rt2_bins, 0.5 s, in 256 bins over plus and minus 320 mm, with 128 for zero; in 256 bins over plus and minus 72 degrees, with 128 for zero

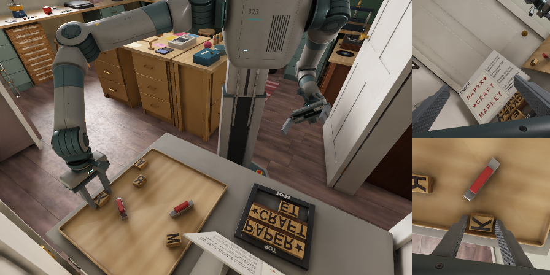R 543 -576 875, 0 0 -100, 87 -49 0, 56. L 360 127 1059, 83 -54 15, -32 -67 -67, 128. Base. Camera 968 -223 1530, -75 1 -66, 0 100 2

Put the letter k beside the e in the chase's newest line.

0 128 128 129 127 128 128 182 128 128 128 128 128 128 0 128 128 128
